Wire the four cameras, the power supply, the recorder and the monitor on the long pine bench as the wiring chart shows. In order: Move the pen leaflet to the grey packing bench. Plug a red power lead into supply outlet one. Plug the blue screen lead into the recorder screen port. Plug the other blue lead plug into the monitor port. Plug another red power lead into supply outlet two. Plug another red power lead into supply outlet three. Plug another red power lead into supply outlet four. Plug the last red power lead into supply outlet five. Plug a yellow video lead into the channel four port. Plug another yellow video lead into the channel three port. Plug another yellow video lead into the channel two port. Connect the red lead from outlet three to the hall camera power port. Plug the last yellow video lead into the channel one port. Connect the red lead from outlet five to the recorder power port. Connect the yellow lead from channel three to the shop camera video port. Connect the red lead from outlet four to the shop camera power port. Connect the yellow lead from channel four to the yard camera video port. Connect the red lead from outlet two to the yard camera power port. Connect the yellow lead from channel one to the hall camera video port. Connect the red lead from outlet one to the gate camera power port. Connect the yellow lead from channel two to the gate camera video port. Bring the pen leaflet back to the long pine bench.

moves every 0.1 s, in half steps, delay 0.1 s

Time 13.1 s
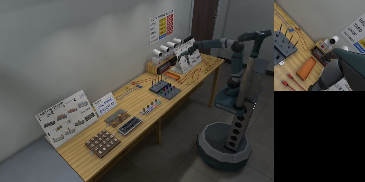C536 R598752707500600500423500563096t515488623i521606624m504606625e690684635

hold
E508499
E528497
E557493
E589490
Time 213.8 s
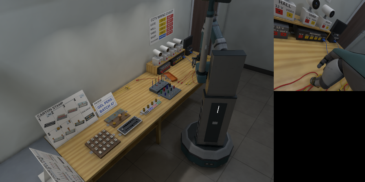C536 R633789743478598501504500600020t515522624i515571625m506543574e650651704

B481500500
B494500504
B500500515
B501500530
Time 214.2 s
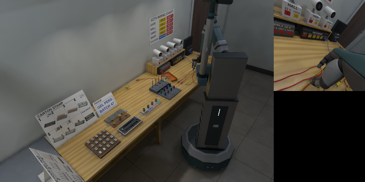C536 R632789738478598501503500600020t515522624i515571625m506543574e649651699

R498498497500498500500 B501500544
B500500555
R498500501 B500500563
B500500570
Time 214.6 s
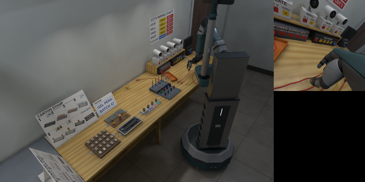C536 R612789731478598497486500599020t515522624i515571625m506543574e636651695

R499500498 B500500573
B500500572
B500500567
B500500561
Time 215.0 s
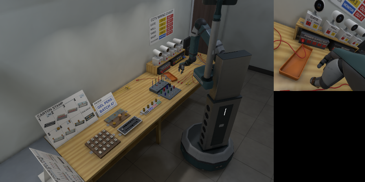C536 R590789718479598492465500594020t515522624i515571625m506543574e620651688

B500500552
R500500500500500500500 B500500540
R502500502 B500500525
B500500511
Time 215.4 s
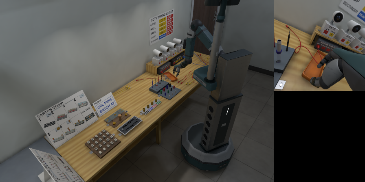C536 R579789708481598490454500589020t515522624i515571625m506543574e613651683

hold
hold
R502500502 B500500500
R504500503500502500500
R505500505
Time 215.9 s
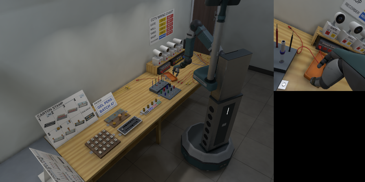C536 R578789708481598490453500588020t515522624i515571625m506543574e612651682

R505500505500502500500
hold
hold
hold
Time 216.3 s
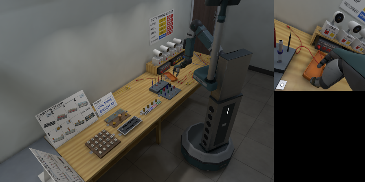C536 R579789709481598490454500589020t515522624i515571625m506543574e613651682

R502512502
R504524503502498498500
R505542505
R505556505502498498500
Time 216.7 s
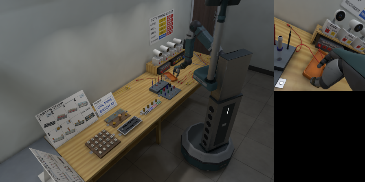C536 R580794709482598491454500589020t515522624i515571625m506543574e611656685

R505560505
R503552504
R502538502
R502522500
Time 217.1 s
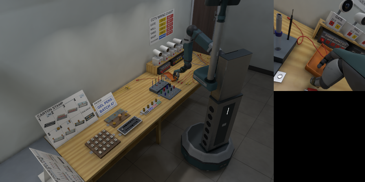C536 R580806710483598491453500588020t515522624i515571625m506543574e606667691

R502510500
hold
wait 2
Rt500505500i500496500
hold
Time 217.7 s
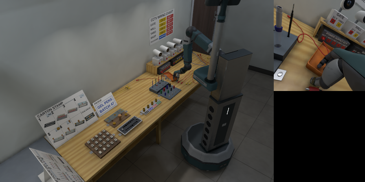C536 R580807710483598491453500588020t515522624i515571625m506543574e606668691

Ri500496500
Rt500504500i500496500
Rt500504500i500496500
Rt500504500i500496500
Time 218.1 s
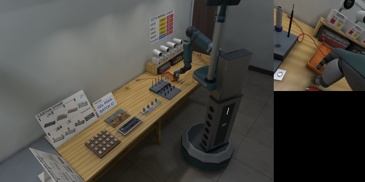C536 R580807710483598491453500588012t515528624i516567625m506543574e606668691

Rt500504500i500496500
Rt500504500i500496500
Rt500504500i500495500
Rt499504500i500495500
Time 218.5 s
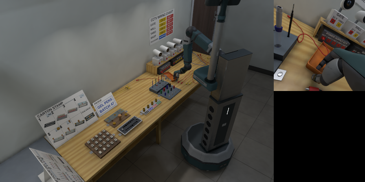C536 R580807710483598491453500588006t516532624i516563625m506543574e606668691

Rt499504500i500495500
Rt500504500i501495500
Rt500504500i501495500
Rt500504500i500495500
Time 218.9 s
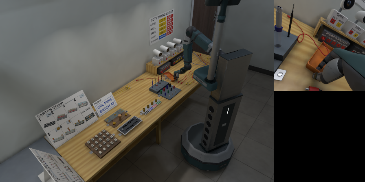C536 R580807710483598491453500588000t515537624i516556626m506543574e606668691

Rt500504500i500495500
Rt500501499i500497499
Rt501508497i502490496m500500499
Rt502516493i503484493m500500497
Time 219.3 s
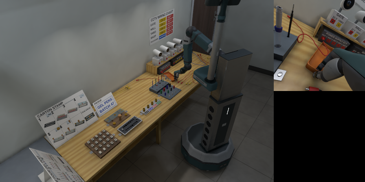C536 R580807710483598491453500588000t515539625i516553626m506543574e606668691

Rt503523490i504482491
Rt502524490i503484492m500500497
Rm500500497
Rt502521491m500500497
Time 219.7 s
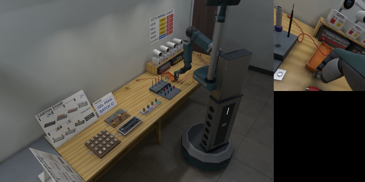C536 R580807710483598491453500588000t515539624i517551625m506543571e606668691

Rt503520492i504481491m500500497
hold
Rm500500497
R502500500500498498500
R506498501501494494500m500500497
